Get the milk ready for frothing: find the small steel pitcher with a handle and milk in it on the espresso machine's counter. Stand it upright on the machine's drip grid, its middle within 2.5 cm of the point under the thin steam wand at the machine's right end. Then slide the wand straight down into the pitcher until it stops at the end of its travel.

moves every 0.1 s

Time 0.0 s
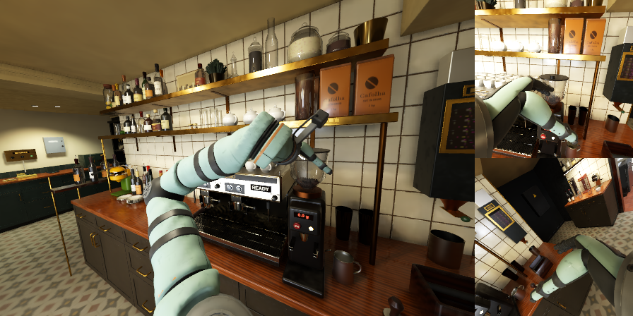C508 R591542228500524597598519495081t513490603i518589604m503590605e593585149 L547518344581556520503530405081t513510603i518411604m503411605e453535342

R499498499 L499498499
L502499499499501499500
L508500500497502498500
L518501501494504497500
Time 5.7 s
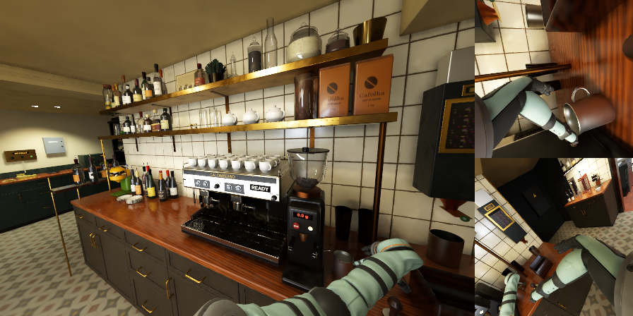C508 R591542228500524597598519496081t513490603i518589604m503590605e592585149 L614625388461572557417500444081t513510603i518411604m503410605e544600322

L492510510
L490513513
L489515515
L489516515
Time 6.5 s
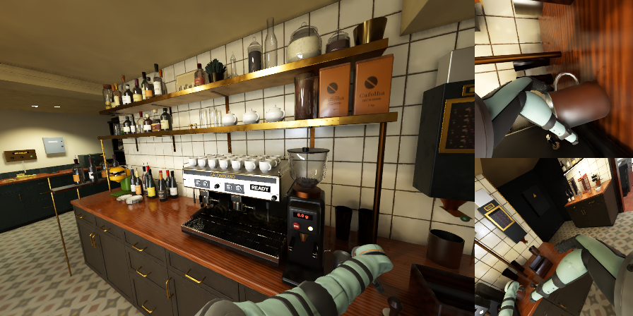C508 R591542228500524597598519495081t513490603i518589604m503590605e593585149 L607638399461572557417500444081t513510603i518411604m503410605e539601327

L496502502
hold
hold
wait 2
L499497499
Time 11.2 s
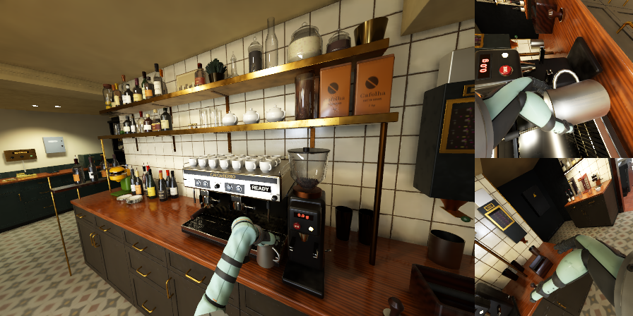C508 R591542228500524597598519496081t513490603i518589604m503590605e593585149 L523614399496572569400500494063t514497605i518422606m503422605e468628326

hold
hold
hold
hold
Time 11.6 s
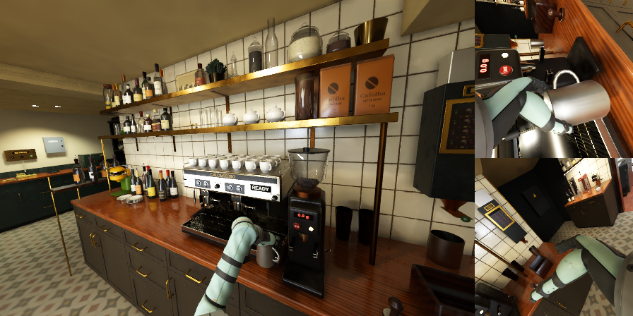C508 R591542228500524597598519495081t513490603i518589604m503590605e593585149 L523614399496572569400500494063t512498605i518422606m503422605e469628326

L500498498
hold
L500497498
hold
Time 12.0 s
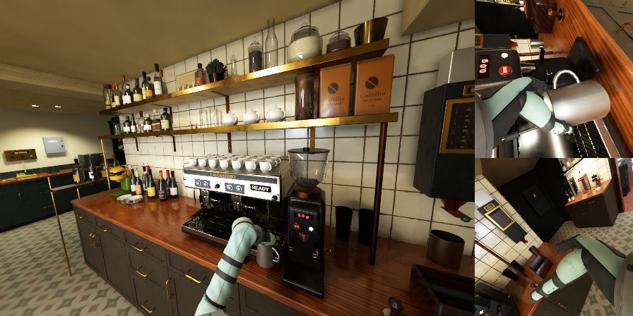C508 R591542228500524597598519495081t513490603i518589604m503590605e593585149 L524615399496572569400500494063t512498605i518422606m503422605e469628326

Lt502468496
hold
L500498502
L501498506
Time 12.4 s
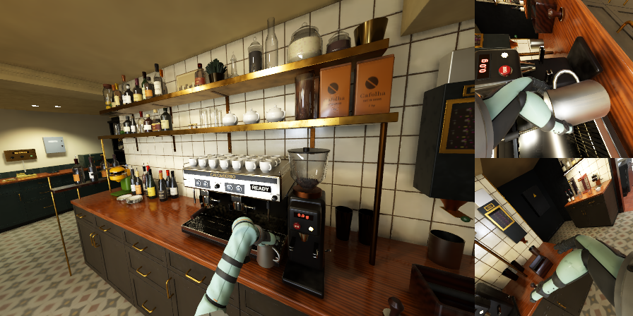C508 R591542228500524597598519495081t513490603i518589604m503590605e593585149 L524615400496572569400500494063t513498605i518422606m503422605e469628327

L503498513
L506499520
L507499526
L508499530e517490516
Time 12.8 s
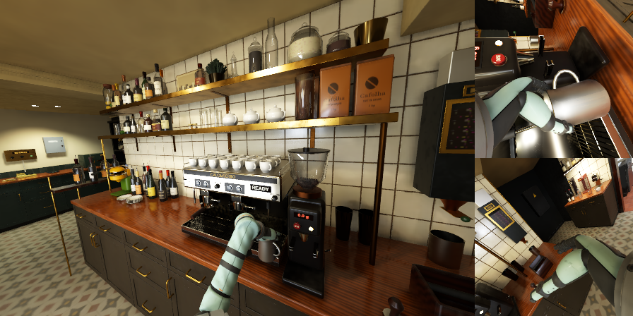C508 R591542228500524597598519495081t513490603i518589604m503590605e593585149 L526615409496572569400500494063t513498605i518422606m503422605e472625332

L508499532e519489517
L509499532
L508499530
L507499529
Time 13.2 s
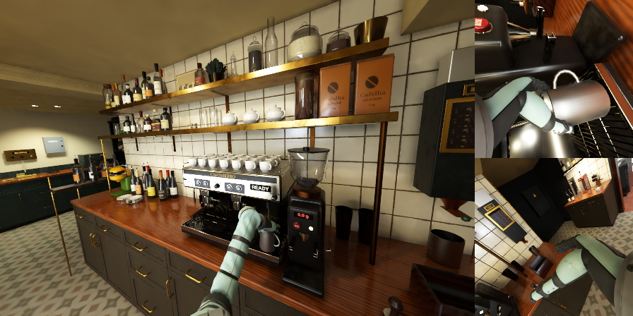C508 R591542228500524597598519495081t513490603i518589604m503590605e593585148 L530616424496572569400500494063t513498605i518422606m503422605e479619339

L506500524
L505502516
L502504508
L500505502
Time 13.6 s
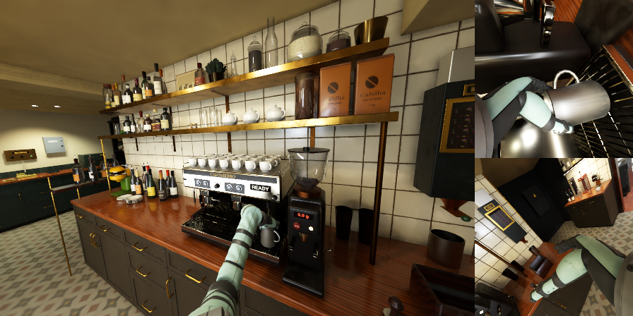C508 R591542228500524597598519495081t513490603i518589604m503590605e593585148 L532618432496572569400500494063t513498605i518422606m503422605e483614343

L500503499
hold
hold
hold
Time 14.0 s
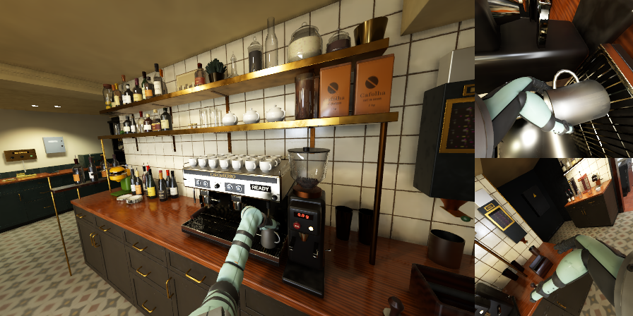C508 R591542228500524597598519495081t513490603i518589604m503590605e593585149 L533620433496572569400500494063t513498605i518422606m503422605e484615343

Lt501481499i499514500m500507500
L499497499t500497500i500502500m500501500
L499496499t500501500i500499500m500499500
L499495498t500501500i500498500m500498500
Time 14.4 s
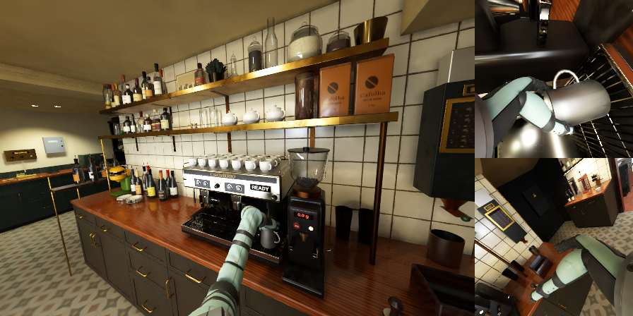C508 R591542228500524597598519495081t513490603i518589604m503590605e593585149 L532620433496572569400500494066t513500605i518421606m503422605e483615343

L499491496501500500500t500501500i500498500m500498500
L499487495503501500500t500501500i500498500m500497500
L499481493506502500500t500507500i500495500m500492500
L499477492508502500500t500509499i500494500m500491500e498503497
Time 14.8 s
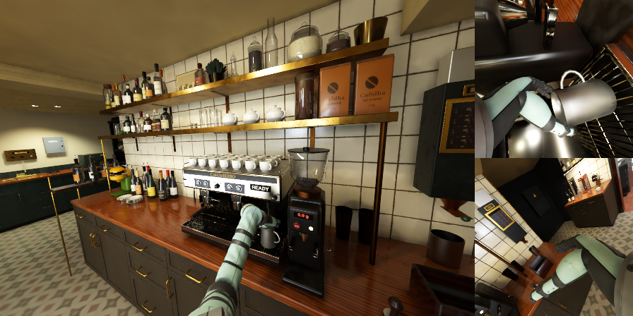C508 R591542228500524597598519496081t513490603i518589604m503590605e593585149 L532614431497568573400500496073t513503605i518417606m503417605e482615342

L500480493507502500500i500494499
L500486495504501500500t500504499
L499492497
hold
